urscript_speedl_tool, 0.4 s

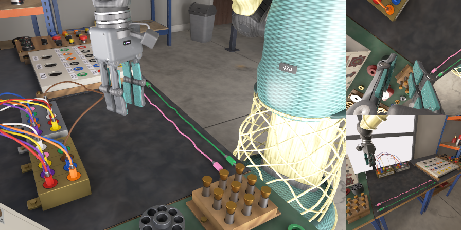R -95 286 543, 7 99 -8, 64 2 77, 35. Base. Camera 531, 0 51 86, 100 0 0

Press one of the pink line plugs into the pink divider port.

speedl(in_tool([-0.080, 0.173, 0.029, 0.07, -0.61, 0.28]), a=5)
rq_move(174)
set_base([0.000, 0.000, 0.000])
